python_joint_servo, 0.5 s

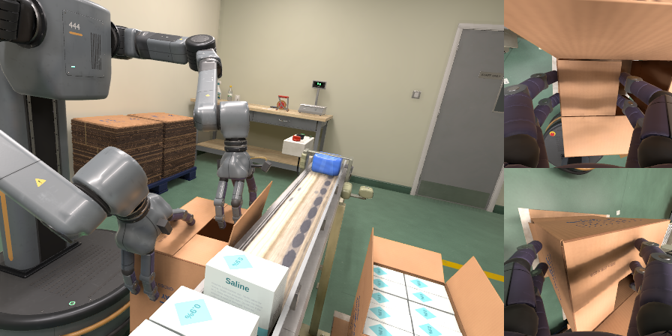R joints 74 67 -108 77 -46 56 78, 598 -307 651, 2 58 -82, 4 81 58, 151, tips 22 -87 176, 22 88 176, -22 88 176, -22 -87 176. L joints 91 2 -118 72 93 -58 158, 707 -118 683, 16 -6 -99, -6 -100 5, 97, tips 22 59 176, 22 -56 176, -22 -56 176, -22 57 176. Torso joints 511. Camera 887 -823 1031, -21 94 -28, 96 25 12
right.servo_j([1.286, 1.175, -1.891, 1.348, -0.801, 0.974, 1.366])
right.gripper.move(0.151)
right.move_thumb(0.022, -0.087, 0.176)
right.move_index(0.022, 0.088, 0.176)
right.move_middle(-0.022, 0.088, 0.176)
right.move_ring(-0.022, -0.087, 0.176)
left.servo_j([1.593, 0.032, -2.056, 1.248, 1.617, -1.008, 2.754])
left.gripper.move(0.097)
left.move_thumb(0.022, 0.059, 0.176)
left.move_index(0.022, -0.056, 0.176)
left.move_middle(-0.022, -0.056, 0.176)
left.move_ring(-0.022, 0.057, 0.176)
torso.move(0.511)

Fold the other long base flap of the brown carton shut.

right.servo_j([1.287, 1.178, -1.892, 1.353, -0.807, 0.968, 1.371])
right.gripper.move(0.149)
right.move_thumb(0.022, -0.080, 0.176)
right.move_index(0.022, 0.087, 0.176)
right.move_middle(-0.022, 0.087, 0.176)
right.move_ring(-0.022, -0.079, 0.176)
left.servo_j([1.592, 0.037, -2.052, 1.251, 1.619, -1.003, 2.750])
left.gripper.move(0.103)
left.move_thumb(0.022, 0.063, 0.176)
left.move_index(0.022, -0.060, 0.176)
left.move_middle(-0.022, -0.060, 0.176)
left.move_ring(-0.022, 0.059, 0.176)
